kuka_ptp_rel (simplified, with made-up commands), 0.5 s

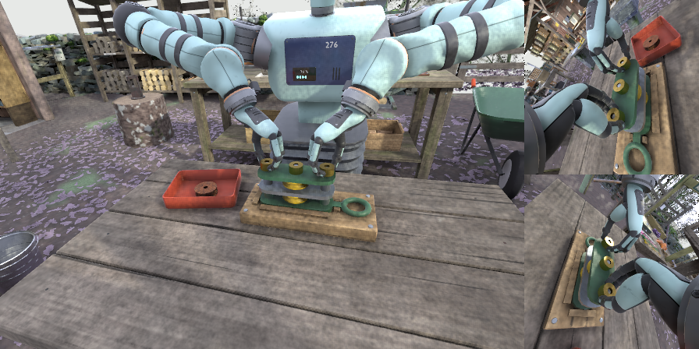R joints 102 63 -92 118 93 -44 35, 465 -62 122, 0 -1 -100, 51 86 -1, 20, tips 12 24 104, 18 56 105, 3 57 104. L joints 97 61 -86 120 84 -54 57, 466 59 121, -1 1 -100, -66 75 2, 20, tips 13 -24 104, 19 -56 105, 3 -57 105. Torso joints 211. Base. Camera 932 79 377, -82 -27 -50, -28 96 -7

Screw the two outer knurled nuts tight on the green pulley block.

R: PTP_REL {A1 9.00, A2 -12.49, A3 -5.37, A4 5.12, A5 -6.57, A6 -41.32, A7 90.13}
R: GRIP(5.2)
R: SET_thumb({thumb_x 0.2, thumb_y -3.9, thumb_z 2.0})
R: SET_index({index_x -0.7, index_y 2.2, index_z 0.2})
R: SET_middle({middle_x 0.1, middle_y -0.1, middle_z 0.2})
L: PTP_REL {A1 -9.47, A2 -8.82, A3 13.69, A4 -23.57, A5 54.50, A6 -23.42, A7 -85.25}
L: GRIP(5.2)
L: SET_thumb({thumb_x -2.3, thumb_y 10.1, thumb_z 5.1})
L: SET_index({index_x 0.8, index_y -7.2, index_z 2.4})
L: SET_middle({middle_x -0.4, middle_y -3.2, middle_z 1.4})
